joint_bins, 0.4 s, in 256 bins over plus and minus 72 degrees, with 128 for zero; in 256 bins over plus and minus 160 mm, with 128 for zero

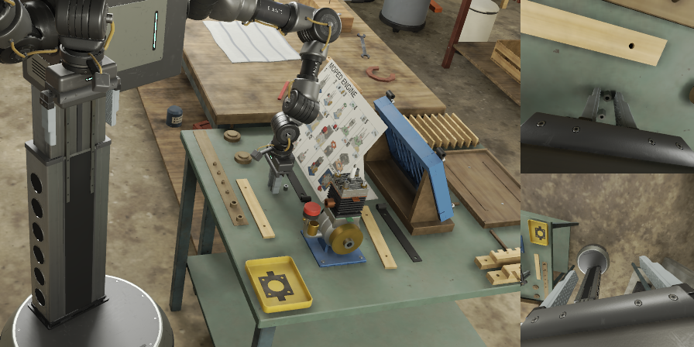R joints -29 146 46 97 -83 46 136, 477 -352 1391, 0 0 -100, 0 -100 0, 110. L joints 63 66 -123 108 -36 -26 6, 288 448 817, 0 0 -100, -90 44 0, 26. Torso joints 888. Base. Camera 1392 -956 2086, -52 63 -57, 69 71 15

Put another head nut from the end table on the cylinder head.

128 128 128 128 128 128 128 255 128 128 128 127 128 128 128 0 128 128 128 128
